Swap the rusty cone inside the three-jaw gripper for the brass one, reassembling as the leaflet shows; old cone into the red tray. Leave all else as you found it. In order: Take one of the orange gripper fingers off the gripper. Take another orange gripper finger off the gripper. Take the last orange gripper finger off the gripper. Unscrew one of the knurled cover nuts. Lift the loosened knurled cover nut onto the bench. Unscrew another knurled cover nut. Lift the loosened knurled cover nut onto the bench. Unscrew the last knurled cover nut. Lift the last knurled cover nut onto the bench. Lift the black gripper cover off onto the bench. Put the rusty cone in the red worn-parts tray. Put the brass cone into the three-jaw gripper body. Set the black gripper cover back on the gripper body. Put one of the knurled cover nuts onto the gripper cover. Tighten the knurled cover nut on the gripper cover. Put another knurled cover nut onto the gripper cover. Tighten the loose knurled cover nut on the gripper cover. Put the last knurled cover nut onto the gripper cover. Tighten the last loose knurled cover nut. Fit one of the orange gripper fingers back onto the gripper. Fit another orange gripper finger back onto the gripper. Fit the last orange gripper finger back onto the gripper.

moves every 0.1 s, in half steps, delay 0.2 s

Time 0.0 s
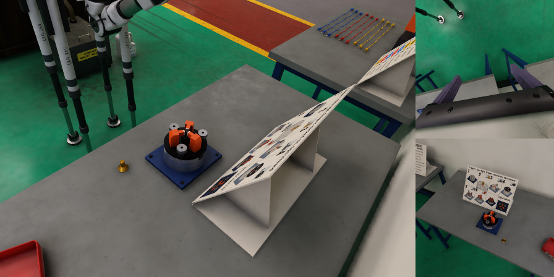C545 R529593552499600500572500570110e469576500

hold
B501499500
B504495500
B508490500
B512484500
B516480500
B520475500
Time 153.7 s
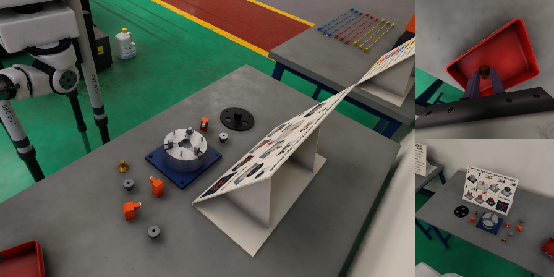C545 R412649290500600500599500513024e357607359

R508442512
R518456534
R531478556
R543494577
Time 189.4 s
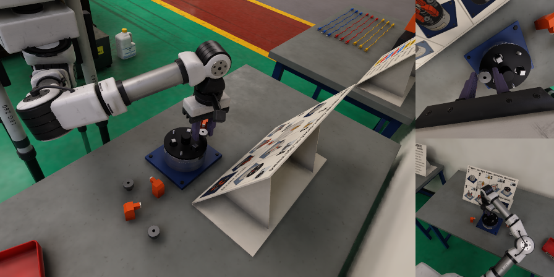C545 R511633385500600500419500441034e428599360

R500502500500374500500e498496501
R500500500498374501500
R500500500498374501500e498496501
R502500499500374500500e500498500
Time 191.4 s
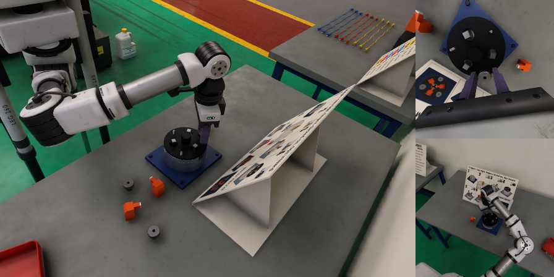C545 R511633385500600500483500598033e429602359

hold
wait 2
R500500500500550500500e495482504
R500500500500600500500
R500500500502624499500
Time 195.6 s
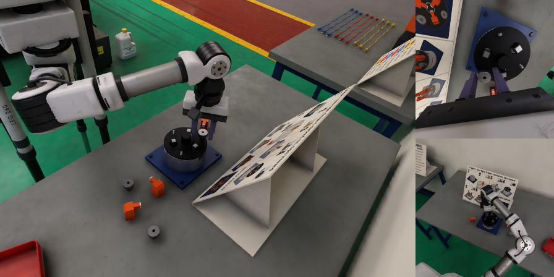C545 R511633385500600500401500515035e427595361

R500500500500374500500e504506499
R500500500500376500500
R500498500498376501500e498496501
R500500500498374501500e498496501
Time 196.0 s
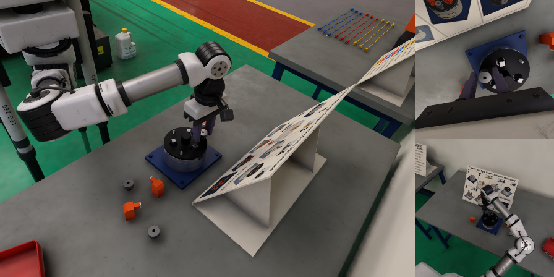C545 R511633385500600500435500424035e428600359

R500500500500374500500
R500502500500374500500e498498501
R502502499500374500500
R500498500498374501500e498496501
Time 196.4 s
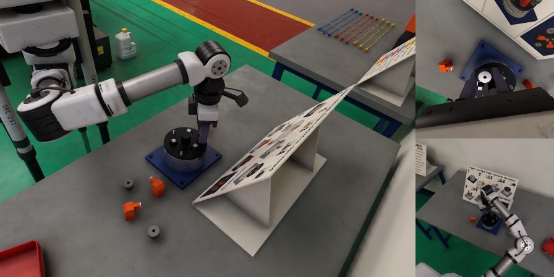C545 R511633385500600500518500402035e428600359

R500500500500376500500e498494501
R500500500500376500500
R500500500498374501500e498498501
R500500500498374501500e502498501
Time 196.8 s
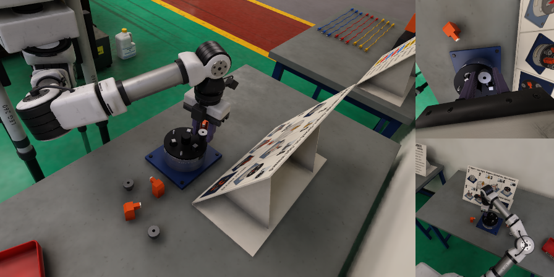C545 R511633385500600500588500452035e428599360

R500498500498374501500e500500500
R500500500501374502500e498498501
R500502500501374502500
R500500500500376500500e498496501
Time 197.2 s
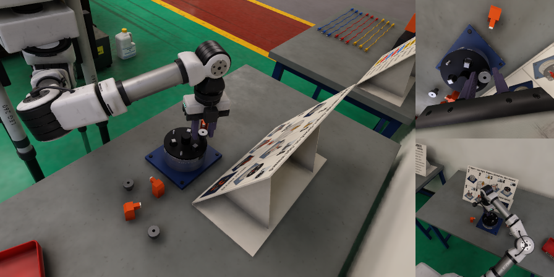C545 R511633385500600500592500540035e428600359

R500500500500376500500e498496501
R500498500498374501500
R500500500498382501479
R500502500500424500500
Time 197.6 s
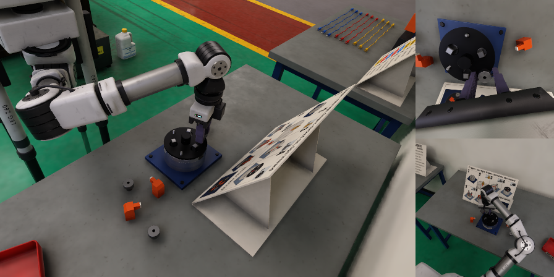C545 R511633385500600500527500596035e428599360

R500500500500470500500
hold
hold
hold
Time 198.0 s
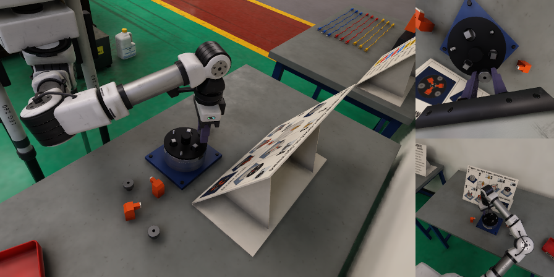C545 R511633385500600500482500598026e429602359

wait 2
R500500500500550500500
R500500500500600500500
R500500500500624500500
R500500500500624500500
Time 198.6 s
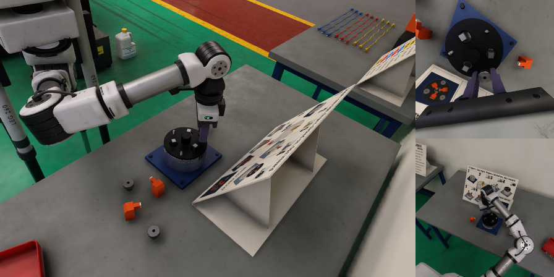C545 R511633385500600500505500600026e429602359

R500500500500624500500
R500500500502626499500e486464510
R500500500502626499500
R501500502501626498500
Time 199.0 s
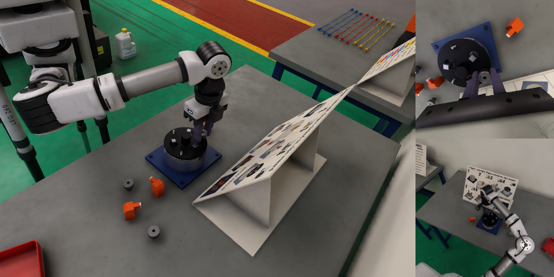C545 R511633385500600500580500559026e427596360

R501500502499626498500e497492503
R501500502499626498500e499502498
R501500502501624498500e501506496
R500500500501624498500e498500499
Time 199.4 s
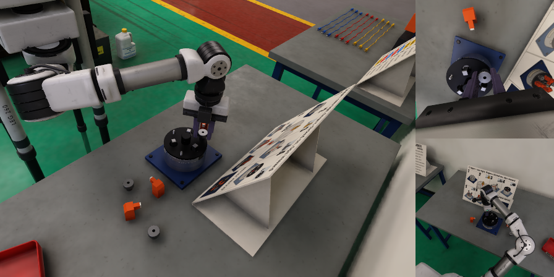C545 R511633385500600500596500474026e425590363

R500500500499626498500e499504498
R500500500500626500500e500502500
R501500502499626498500e501504498
R501500502499626498500
